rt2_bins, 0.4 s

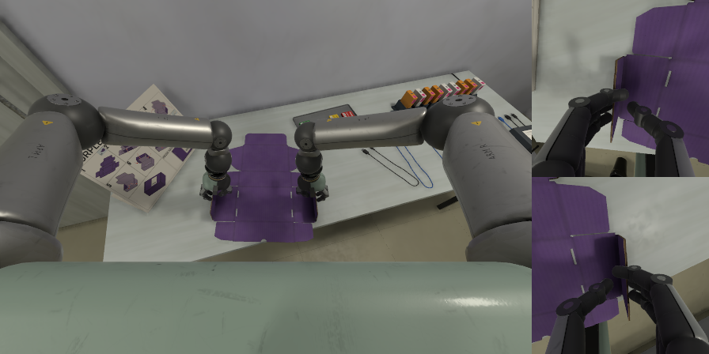R 458 -177 83, 0 -24 -97, -2 -97 24, 20, tips 0 -20 145, 23 -1 139, 0 18 146, -23 19 146. L 462 190 83, 0 23 -97, -1 -97 -23, 20, tips 0 19 145, 23 2 139, 0 -19 147, -23 -19 147. Base. Head 0 60. Camera 124 0 799, 50 0 -87, 0 -100 0

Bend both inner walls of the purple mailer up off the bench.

0 127 127 129 132 128 129 236 128 128 128 128 144 133 128 128 128 128 127 128 127 129 130 124 128 128 237 128 128 128 128 111 133 128 128 127 128 128 128 128 128 128 128 128
